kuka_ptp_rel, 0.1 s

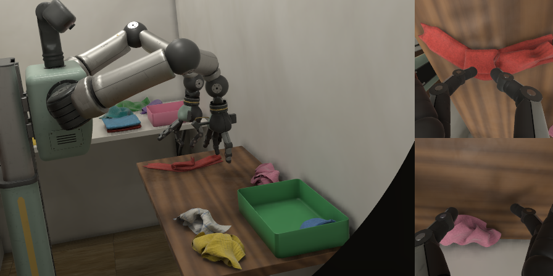R joints 113 24 -114 97 -73 19 68, 545 -122 104, 0 1 -100, -6 100 1, 79, tips 0 -49 145, 23 101 131, 0 48 147, -23 101 131. L joints 116 21 -121 99 -71 31 -37, 490 131 90, -20 4 -98, 91 -35 -20, 19, tips 0 19 145, 23 -103 129, 0 -18 146, -23 -102 130. Torso joints 649. Base. Camera -3 -1859 686, 27 92 -27, 95 -30 -9

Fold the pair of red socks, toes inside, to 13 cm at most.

R: PTP_REL {A1 0.62, A2 -0.27, A3 -1.01, A4 0.15, A5 0.93, A6 0.45, A7 0.33}
R: GRIP(80.1)
L: PTP_REL {A1 1.01, A2 2.70, A3 0.10, A4 4.37, A5 0.98, A6 -1.97, A7 -0.13}
L: GRIP(19.1)
